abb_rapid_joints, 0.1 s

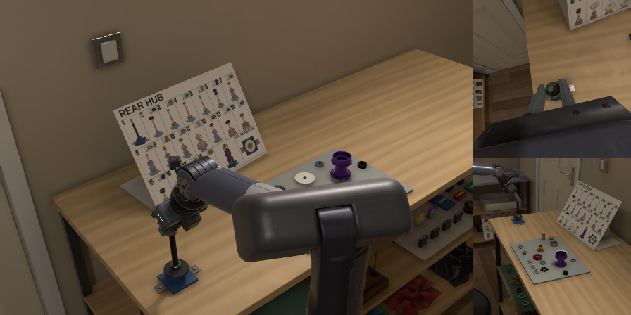R joints -5 6 94 1 46 -1, 516 42 160, 55 5 -83, 9 -100 0, 29. Torso joints 335. Base. Camera -343 462 938, 69 -48 -54, -60 -80 -4
MoveAbsJ [-5.0,6.0,94.1,0.6,46.4,-0.6], vmax, fine, tool0;
g_MoveTo 28.6;
Set_torso [335.0];
Set_base [0.0,0.0,0.0];

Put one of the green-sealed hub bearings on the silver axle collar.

MoveAbsJ [-4.9,3.8,99.4,1.0,37.7,-1.0], vmax, fine, tool0;
g_MoveTo 0.3;
